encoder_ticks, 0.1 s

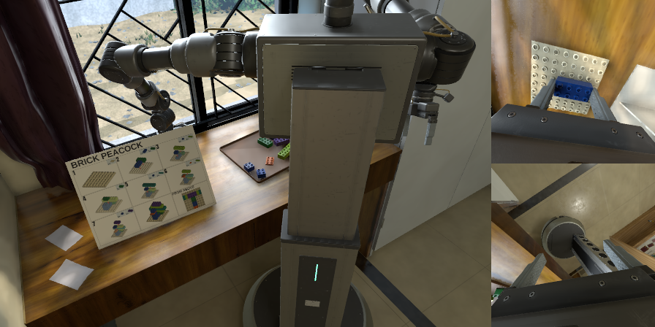R joints 103 -21 136 140 46 -1 -128, 251 -314 217, -35 1 -94, -87 -37 32, 110. L joints 60 79 -117 95 -34 -10 -129, 271 587 27, 0 1 -100, -78 -62 0, 62. Torso joints 843. Base. Camera -810 65 924, 77 15 -63, 15 -99 -5
3221,1814,3594,3642,2575,2037,593,110,2731,2950,718,3129,1660,1935,577,62,843,0,0,2048

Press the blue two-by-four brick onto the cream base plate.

3222,1815,3593,3641,2575,2037,592,110,2768,2911,693,3178,1638,1887,645,52,842,0,0,2048
